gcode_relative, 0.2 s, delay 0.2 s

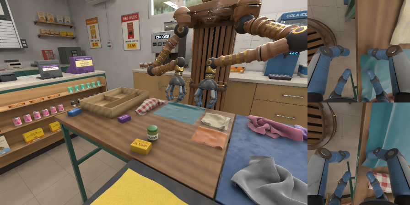R 425 -118 24, 24 0 -97, 76 -62 19, 75, tips 0 -47 179, 47 0 179, 0 47 178, -47 0 179. L 425 113 23, 28 0 -96, 68 71 19, 75, tips 0 47 179, 47 0 179, 0 -47 179, -47 0 179. Base. Camera 1377 333 391, -77 -53 -36, -56 83 -2

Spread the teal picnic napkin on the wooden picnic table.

T1 G91 G1 X0.6 Y1.5 Z1.5 A-1.6 B0.1 C6.7 S75.7
T2 G91 G1 X0.1 Y-0.9 Z-0.1 A0.0 B0.0 C0.0 S74.7
